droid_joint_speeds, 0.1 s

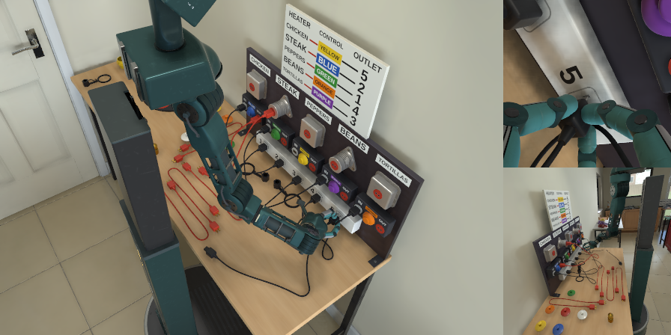R joints 52 11 63 52 -92 -32, 478 -169 88, 92 17 -35, 33 -81 48, 13, tips 0 -19 152, 3 1 149, -20 11 152. Torso joints 804. Base. Camera -215 -804 1308, 33 59 -73, 88 -48 1

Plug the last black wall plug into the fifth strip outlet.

[0.01, -0.01, 0.02, 0.00, -0.01, 0.00, 0.83, 0.000, -0.096, 0.030, 0.126, 0.076, 0.045, -0.101, 0.060, 0.046, 0.000, 0.000, 0.000, 0.00]
